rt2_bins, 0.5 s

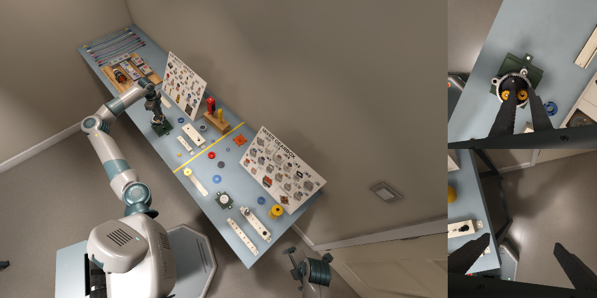R 602 -239 163, 0 0 -100, 0 -100 0, 128. L 230 821 118, 0 0 -100, 55 83 0, 24. Base. Camera 342 -123 1173, 16 46 -87, 94 -34 -1

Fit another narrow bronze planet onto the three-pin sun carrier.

0 128 128 128 128 128 128 0 128 127 137 128 128 128 178 128 128 128
